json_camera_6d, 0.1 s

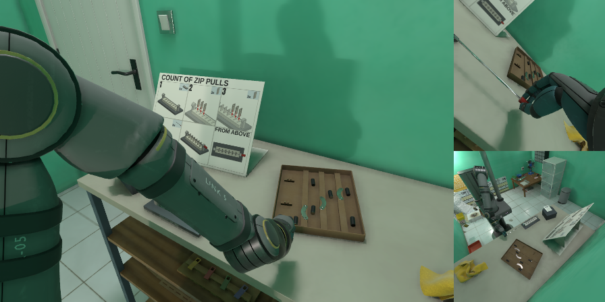R 110 196 579, 18 74 65, 53 -63 57, 7, tips 13 30 104, 18 49 105, 4 49 105. Base. Camera 507, -5 -87 -48
{"arm": {"position": [0.110, 0.196, 0.579], "rotation": [-0.832, -0.242, 0.500, 0.527, -0.629, 0.572], "gripper": 0.007, "thumb": [0.013, 0.030, 0.104], "index": [0.018, 0.049, 0.105], "middle": [0.004, 0.049, 0.105]}, "base": [0.000, 0.000, 0.000]}

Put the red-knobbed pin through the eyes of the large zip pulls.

{"arm": {"position": [0.105, 0.194, 0.583], "rotation": [-0.828, -0.275, 0.489, 0.540, -0.627, 0.562], "gripper": 0.000, "thumb": [0.013, 0.042, 0.099], "index": [0.018, 0.042, 0.102], "middle": [0.004, 0.043, 0.102]}, "base": [0.000, 0.000, 0.000]}
